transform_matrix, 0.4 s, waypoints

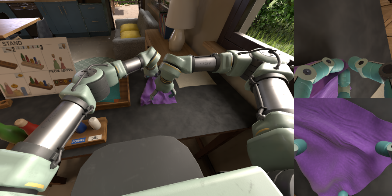R 514 -165 45, 37 -1 -93, -93 1 -37, 105, tips 0 -64 147, 50 29 146, -52 30 147. L 695 -145 39, 56 -14 -81, 83 9 56, 7, tips 0 17 147, 8 -3 146, -8 -3 146. Base. Head -10 48. Camera 104 -16 478, 65 -11 -75, -17 -98 0
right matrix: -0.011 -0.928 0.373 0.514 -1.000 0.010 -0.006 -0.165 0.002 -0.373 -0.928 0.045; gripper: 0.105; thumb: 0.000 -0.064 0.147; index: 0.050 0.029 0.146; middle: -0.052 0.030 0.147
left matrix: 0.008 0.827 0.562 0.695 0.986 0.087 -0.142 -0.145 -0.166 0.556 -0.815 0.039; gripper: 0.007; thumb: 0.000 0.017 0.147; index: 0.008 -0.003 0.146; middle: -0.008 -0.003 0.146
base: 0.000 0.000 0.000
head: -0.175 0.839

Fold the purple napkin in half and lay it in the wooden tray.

right matrix: -0.062 -0.927 0.371 0.511 -0.998 0.056 -0.025 -0.158 0.002 -0.372 -0.928 0.044; gripper: 0.079; thumb: 0.000 -0.051 0.147; index: 0.040 0.023 0.146; middle: -0.039 0.023 0.147
left gripper: 0.000; thumb: 0.000 0.017 0.146; index: 0.004 -0.002 0.145; middle: -0.004 -0.002 0.144
head: -0.176 0.839
